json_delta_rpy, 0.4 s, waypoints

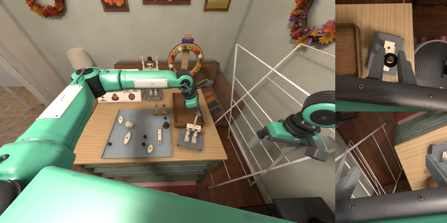R 389 -324 345, 0 0 -100, 0 100 0, 110. L 555 -73 311, 0 -47 -88, -100 0 0, 20. Base. Head 11 47. Camera 134 13 747, 67 13 -73, 19 -98 0

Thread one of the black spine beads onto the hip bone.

{"right": {"position": {"x": -0.1, "y": 0.0, "z": 0.1}, "rotation": {"roll": -0.1, "pitch": -0.1, "yaw": 0.0}}, "left": {"position": {"x": -0.4, "y": 0.2, "z": -33.9}, "grip": 0.09}, "head": {"pan": -0.1, "tilt": 0.0}}
